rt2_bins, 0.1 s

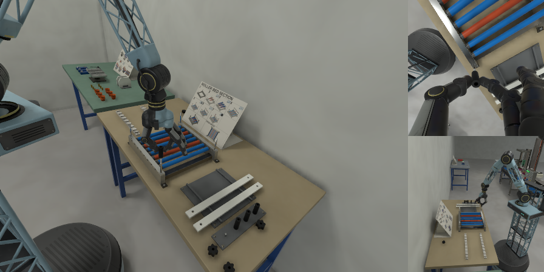R 385 -394 1045, 3 -5 -100, 57 -82 6, 11, tips 0 -19 175, 30 95 176, 0 16 178, -30 95 176. Base. Camera -107 -816 1519, 76 37 -53, 49 -87 10

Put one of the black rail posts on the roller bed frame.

0 128 128 125 128 128 128 255 128 128 128 128 128 128 128 128 128 128 128 128 128 128 128
